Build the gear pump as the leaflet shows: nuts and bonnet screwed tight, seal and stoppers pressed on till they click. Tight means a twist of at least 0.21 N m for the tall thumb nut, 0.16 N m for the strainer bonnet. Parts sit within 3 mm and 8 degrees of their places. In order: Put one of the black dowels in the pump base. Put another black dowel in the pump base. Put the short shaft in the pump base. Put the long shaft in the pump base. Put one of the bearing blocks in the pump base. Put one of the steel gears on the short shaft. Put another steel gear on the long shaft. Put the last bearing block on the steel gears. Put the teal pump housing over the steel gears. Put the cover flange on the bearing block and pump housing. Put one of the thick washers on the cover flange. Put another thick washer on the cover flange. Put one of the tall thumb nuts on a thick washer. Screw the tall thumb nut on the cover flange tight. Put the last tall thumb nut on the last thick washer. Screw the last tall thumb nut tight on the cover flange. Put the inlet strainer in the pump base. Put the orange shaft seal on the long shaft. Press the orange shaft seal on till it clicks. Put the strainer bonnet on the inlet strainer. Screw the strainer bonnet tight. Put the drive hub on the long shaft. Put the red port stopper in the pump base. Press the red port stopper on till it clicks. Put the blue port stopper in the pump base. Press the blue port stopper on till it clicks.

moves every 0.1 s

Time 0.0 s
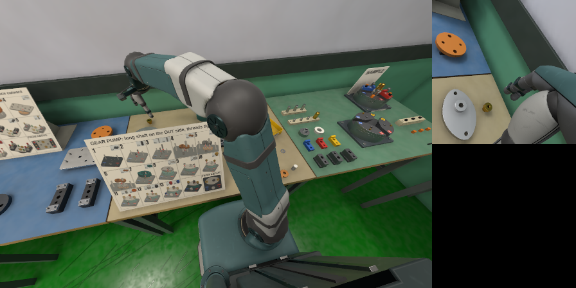C552 R422599378500600500428500570096t515488623i521606624m504606625e509538299

hold
Rm500498500
Ri498500500m500481499
Ri496500500m500456485
Ri495500500m501445462
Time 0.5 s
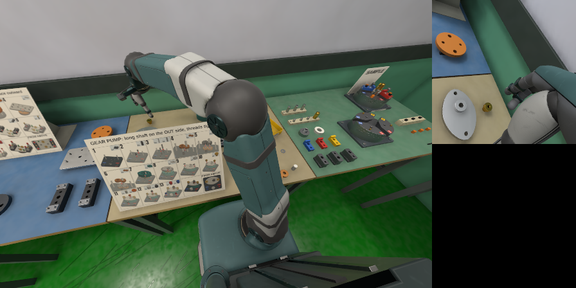C552 R422599378500600500428500570086t515488623i518605624m504573618e509538299

Rm502459456
Ri498500500
Rm501496487
Rm501499493
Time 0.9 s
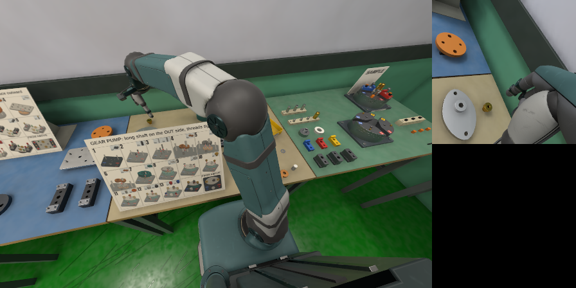C552 R422599378500600500428500570071t515488623i516605624m506544579e509538299

Rm500500495
R500499500
R500496500e500496500
R500491500e500491500
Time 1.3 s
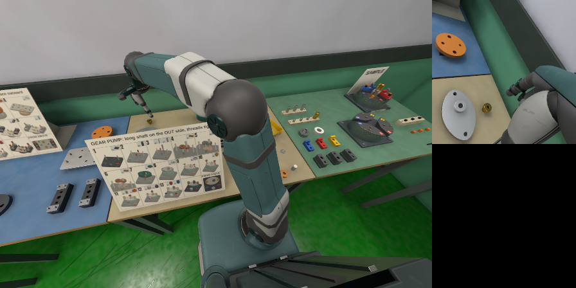C553 R422599378500600500428500570072t515488623i516605624m506544574e509538299

R500487500e500487500
R500484500e500483500
R501481500e500480500
R501477500e500479500
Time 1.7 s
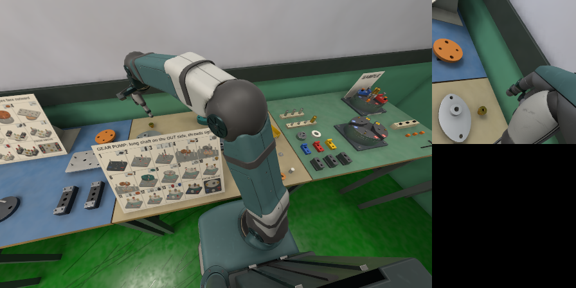C553 R422599378500600500428500570072t515488623i516605624m506544574e509539299

R500473500e500479500
R500475500e500479500
R500479500e500479500
R500480500e500479500
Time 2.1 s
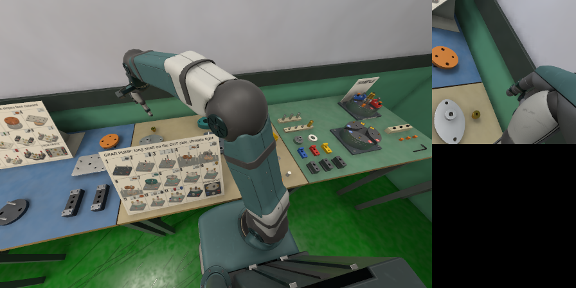C553 R422598378500600500428500570072t515488623i516605624m506544574e509539299

R500480500e500479500
R500479500e500479500
R500478500e500479500
R500480500e500479500
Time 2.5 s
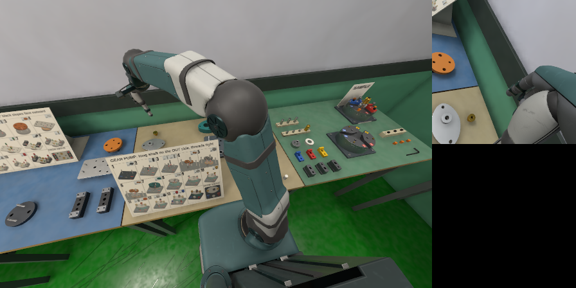C552 R422598378500600500428500570072t515488623i516605624m506544574e509539299

R501480500e500479500
R501478500e500479500
R500478500e500479500
R500479500e500479500
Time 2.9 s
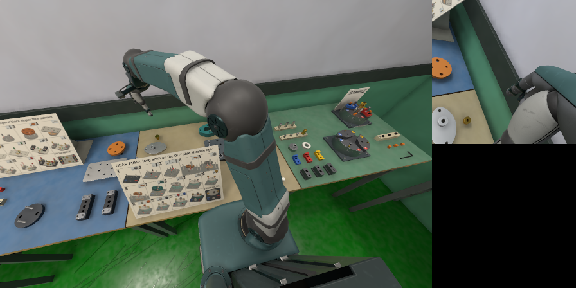C552 R422598378500600500428500570072t515488623i516605624m506544574e509539299

R500480500e500479500
R500479500e500479500
R500478500e500479500
R500480500e500479500
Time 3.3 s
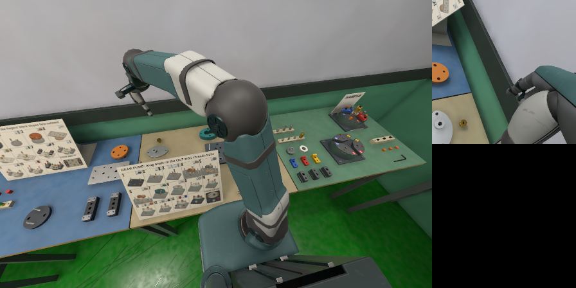C552 R422598378500600500428500570072t515488623i516605624m506544574e509539299

R500479500e500479500
R500479500e500479500
R501479500e500479500
R501479500e500479500
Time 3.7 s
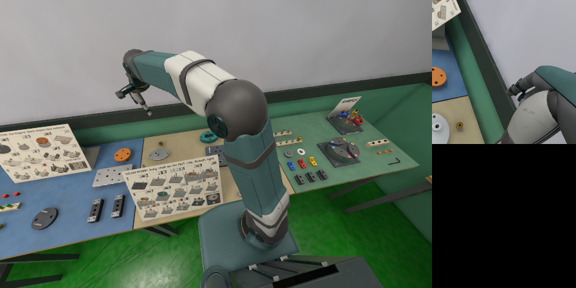C552 R422598378500600500428500570072t515488623i516605624m506544574e509539299

R500479500e500479500
R500480500e500479500
R500480500e500479500
R500478500e500479500
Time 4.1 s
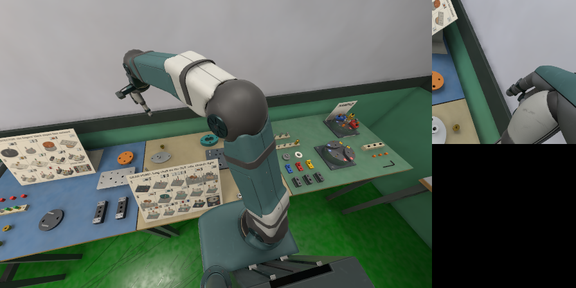C553 R422598378500600500428500570072t515488623i516605624m506544574e509539299

R500480500e500479500
R500484500e500479500
R500488500e500482500
R500491500e500489500
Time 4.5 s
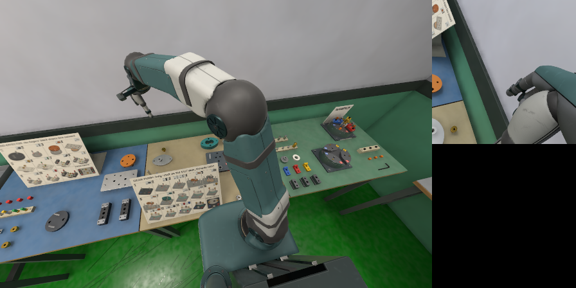C552 R422600378500600500428500570072t515488623i516605624m506544574e508538299

hold
hold
R499514494499499499500t500502501i500498501
R496531487497498498500t500512501i499489501
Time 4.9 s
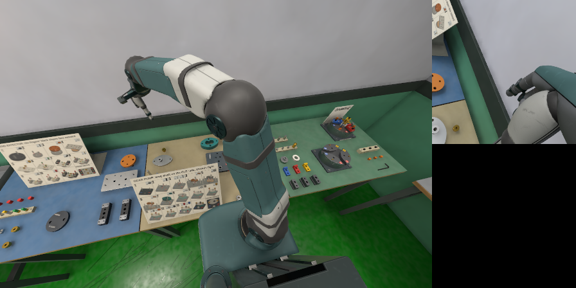C552 R421604376501600499427502569070t515489623i516604624m506544574e508538299

R494543483497497497500i499489501
R494548481497497496500t500512501i500486501
R494551480496497496500t500507499i500488500
R494551481496497496500t500506499i500488500
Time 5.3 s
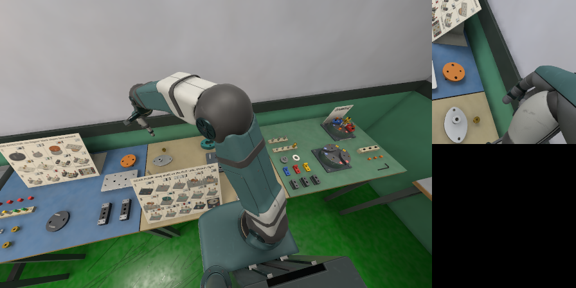C552 R419625368507600493425510565047t515503625i515586626m506544574e504540301

R494551482497496496500t500509500i500489500
R494552483497496497500t500511500i500488500
R494553484497497497500t500510500i500488500
R495553485497498497500t500509500i500488500
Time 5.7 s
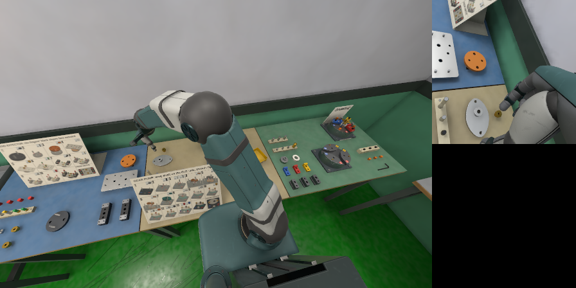C552 R417649361513599490422517561028t515514625i515572626m506544574e496546304

R496553486498498498500t500509500i500494500
R496553487499498498500t500509500i500494500
R497554489499498498500t500511500i500497500
R497553492499498498500t500509498i501487497m500500499
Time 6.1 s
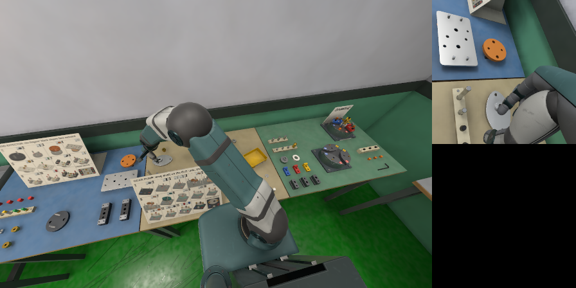C552 R415672356517598487421521558013t515526625i515565626m506544574e486555309

R498546495t500504500i500499500m501500500
R499536497t500502500
R500520499m500500501
hold
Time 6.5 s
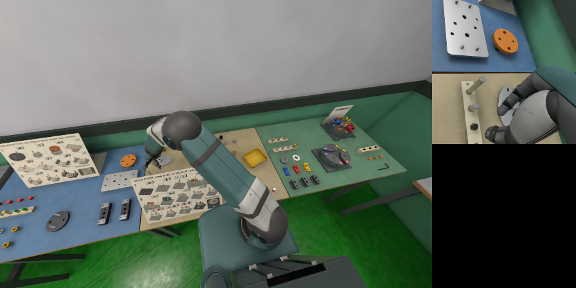C553 R415685355518598487421522557010t515529625i515564626m507544574e480564313

R500500500500500500500
hold
hold
R501514503500501500500
R502530507
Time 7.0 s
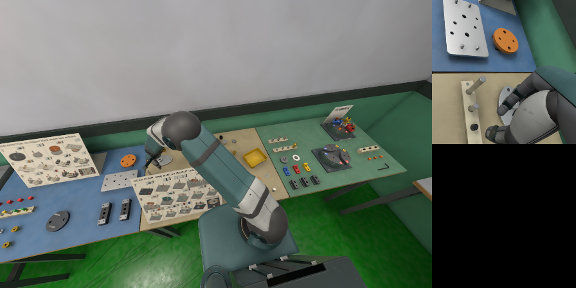C552 R415688355518598487421522557010t515529625i515564626m506544575e479565314

R501538507500501500500
R501540506
R502540503
R501538501
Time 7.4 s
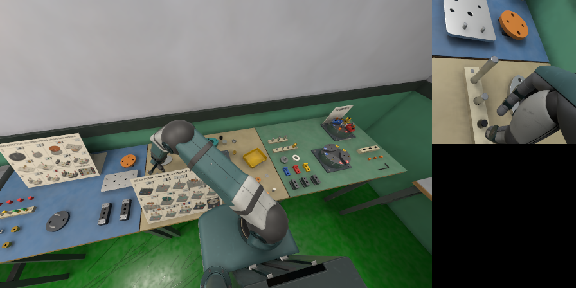C552 R415705357518597487422523558010t515529625i515564626m506544575e474578319

R500530500
R500520500
R500509500
R501503500
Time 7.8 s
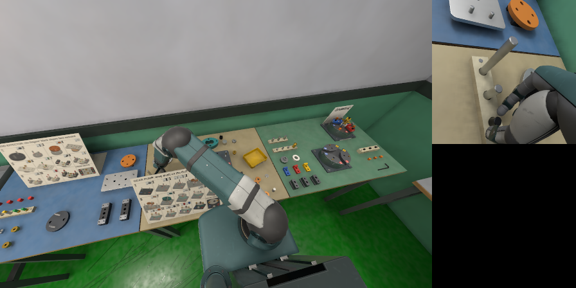C552 R415714357518598487422522558010t515529625i516564626m506544575e472585320

hold
hold
Rt500506500i500495500
hold
Rt500506500i500494500
